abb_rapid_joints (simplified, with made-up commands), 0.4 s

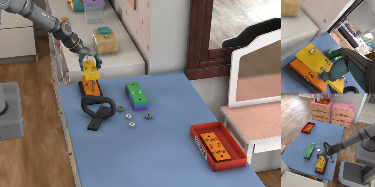R joints -71 37 -38 105 -13 17 58, 476 270 132, 0 1 -100, 100 -3 0, 49, tips 12 9 105, 19 71 106, 7 71 105. Torso joints 554. Base. Camera 209 -1489 1081, 23 82 -52, 96 -26 2
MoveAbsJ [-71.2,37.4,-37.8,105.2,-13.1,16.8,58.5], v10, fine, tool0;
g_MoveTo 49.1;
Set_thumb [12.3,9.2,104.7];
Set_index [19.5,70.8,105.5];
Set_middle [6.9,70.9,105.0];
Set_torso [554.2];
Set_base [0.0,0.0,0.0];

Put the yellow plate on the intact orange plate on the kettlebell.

MoveAbsJ [-70.6,44.6,-37.0,104.7,-11.5,11.4,61.1], v100, fine, tool0;
g_MoveTo 34.3;
Set_thumb [19.4,58.8,83.7];
Set_index [17.7,45.4,100.5];
Set_middle [4.1,43.3,95.9];
Set_base [0.0,-0.1,0.0];
